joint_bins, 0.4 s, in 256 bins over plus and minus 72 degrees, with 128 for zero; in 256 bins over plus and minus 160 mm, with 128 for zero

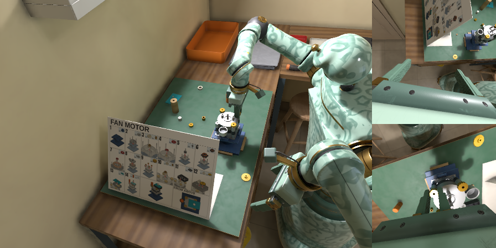R joints 131 27 -98 109 -99 105 -115, 452 -80 992, 0 -1 -100, 32 95 -1, 20. L joints 140 83 -75 122 -108 124 -25, 401 340 1135, 43 -26 -86, -50 -87 1, 110. Torso joints 202. Base. Camera 506 686 1728, 15 -68 -72, -99 -10 -11

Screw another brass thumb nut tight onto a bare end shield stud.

124 128 132 128 124 132 216 1 128 128 128 128 128 128 128 255 128 128 128 128
